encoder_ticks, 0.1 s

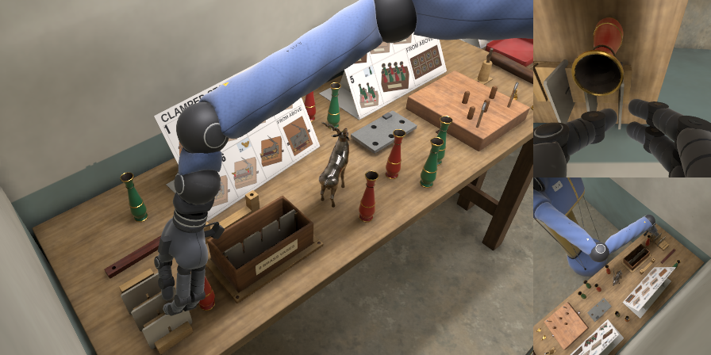R joints 73 9 -95 83 -55 -11 -5, 763 257 928, 8 41 -91, -95 30 5, 12, tips 0 -18 176, 15 17 178, -15 17 178. Torso joints 891. Base. Camera 280 539 1748, 45 -56 -70, -81 -58 -5
2883,2154,968,2989,1418,1919,1990,12,0,-18,176,15,17,178,-15,17,178,891,0,0,2048

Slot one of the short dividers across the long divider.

2873,2152,960,2981,1427,1910,1980,12,0,-17,176,15,16,178,-15,17,178,891,0,0,2048
